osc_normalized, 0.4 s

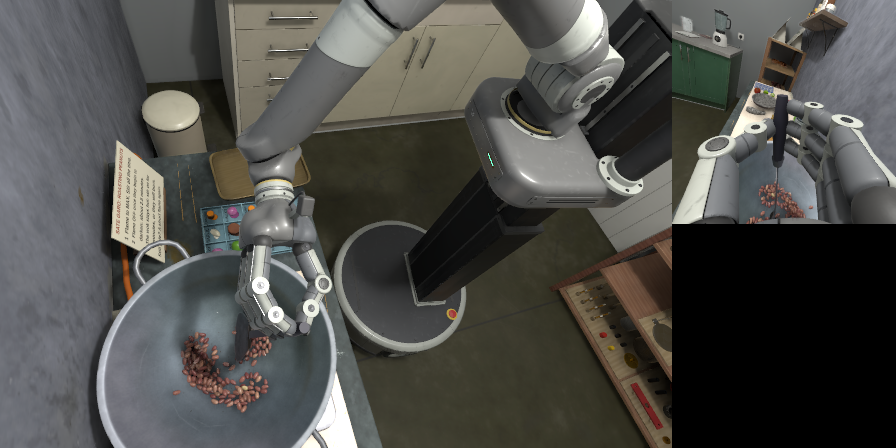R 576 376 433, -6 98 -16, 95 11 30, 9, tips 0 -22 175, 30 11 178, 0 11 178, -30 10 177. Base. Camera 615 505 950, -21 -47 -86, -98 11 18

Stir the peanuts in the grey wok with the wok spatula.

[-0.112, 0.018, 0.180, 0.252, 0.109, -0.014, 1.00, 0.000, 0.000, 0.000, 0.000, 0.000, 0.000, 0.000, 0.000, 0.000, 0.000, 0.000, 0.000, 0.000, 0.000, 0.000]
